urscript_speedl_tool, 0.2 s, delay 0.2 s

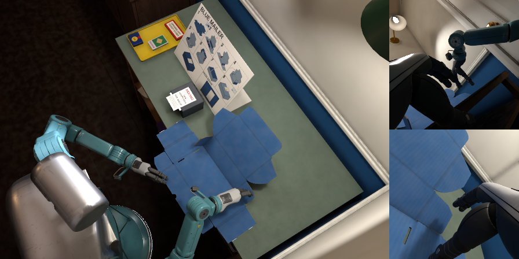R 179 1340 261, 35 93 6, 86 -35 36, 95, tips 15 -8 124, 21 101 126, 4 102 125. L -129 1394 348, 79 48 -39, -43 88 21, 63, tips 15 -8 125, 21 -86 126, 4 -86 125. Base. Camera 1407, 1 92 39, 100 -1 0

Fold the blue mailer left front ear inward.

speedl(in_tool([0.122, -0.058, -0.062, 0.09, 0.15, -0.72]), a=5) # right
rq_move(3) # right
set_thumb([0.000, 0.000, 0.000]) # right
set_index([0.000, 0.000, 0.000]) # right
set_middle([0.000, 0.000, 0.000]) # right
speedl(in_tool([-0.001, 0.007, -0.004, 0.22, 0.01, 0.00]), a=5) # left
rq_move(87) # left
set_thumb([0.000, 0.000, 0.000]) # left
set_index([0.000, 0.000, 0.000]) # left
set_middle([0.000, 0.000, 0.000]) # left
set_base([0.000, 0.000, 0.00])
